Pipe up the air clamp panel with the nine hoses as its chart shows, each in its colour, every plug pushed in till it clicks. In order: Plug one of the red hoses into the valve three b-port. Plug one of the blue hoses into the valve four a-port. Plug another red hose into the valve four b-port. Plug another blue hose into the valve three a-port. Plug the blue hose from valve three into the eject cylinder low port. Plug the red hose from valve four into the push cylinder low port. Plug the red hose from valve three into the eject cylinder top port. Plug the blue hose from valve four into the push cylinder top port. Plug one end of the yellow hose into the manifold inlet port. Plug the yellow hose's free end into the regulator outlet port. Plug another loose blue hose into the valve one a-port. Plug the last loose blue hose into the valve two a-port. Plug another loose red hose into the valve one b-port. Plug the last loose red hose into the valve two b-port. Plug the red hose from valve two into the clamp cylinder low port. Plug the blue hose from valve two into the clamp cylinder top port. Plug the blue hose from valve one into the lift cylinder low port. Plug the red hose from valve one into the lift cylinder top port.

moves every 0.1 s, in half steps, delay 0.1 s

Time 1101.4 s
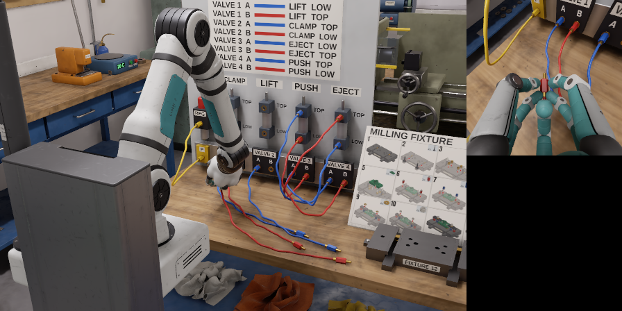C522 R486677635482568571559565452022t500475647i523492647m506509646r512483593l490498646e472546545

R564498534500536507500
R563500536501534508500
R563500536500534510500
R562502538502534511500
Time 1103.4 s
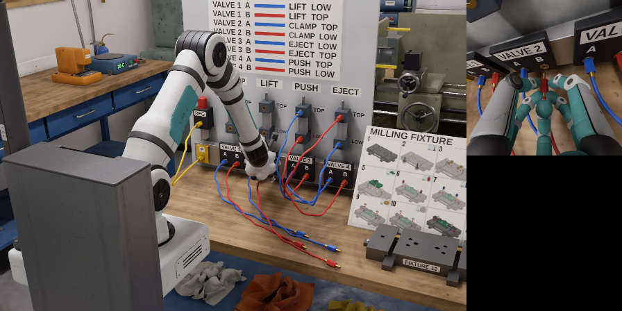C522 R520682660514566574507573433022t500475647i523492647m506509646r512483593l490498646e480560558

R512494514
R504500505
R499504502
R500504503
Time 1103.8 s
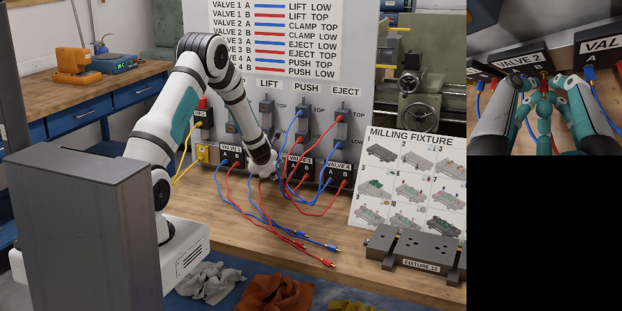C522 R522682662514566574507573433022t500475647i523492647m506509646r512483593l490498646e481561559

hold
R503498500
R503496502
R503496502
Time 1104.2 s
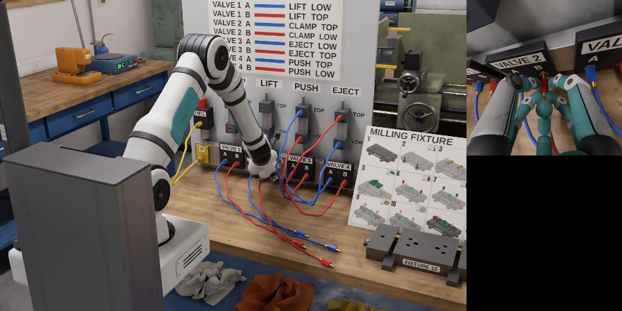C522 R522682663514566574507573433022t500475647i523492647m506509646r512483593l490498646e481562560

R502496501
hold
hold
hold
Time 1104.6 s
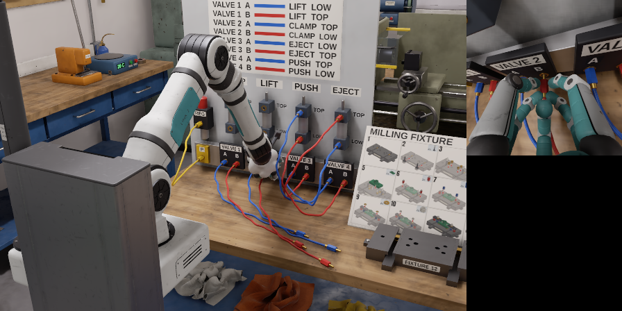C522 R522682664514566574508573432022t500475647i523492647m506510646r512483593l490498646e481562560

hold
R504496505
R506496512
R508494516
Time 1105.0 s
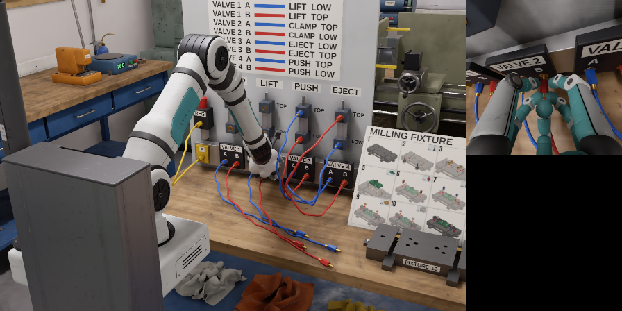C522 R523682664514566573507573432022t500475647i523492647m505511646r512483593l489499646e481563560

R510492517
R509492514
R511490515
R509492514
